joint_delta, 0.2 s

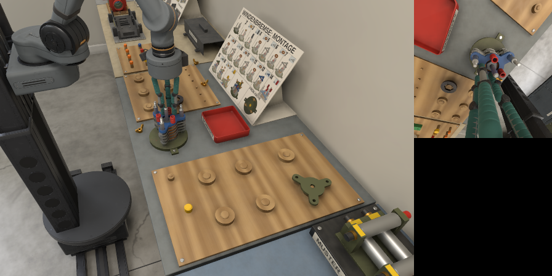R joints 51 -18 22 124 -10 39 -25, 410 -285 956, 0 0 -100, -31 -95 0, 25. Torso joints 796. Base. Camera 242 -1054 1549, 27 68 -68, 93 -36 1

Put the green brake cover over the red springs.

R500500490496495517495500 B500500500
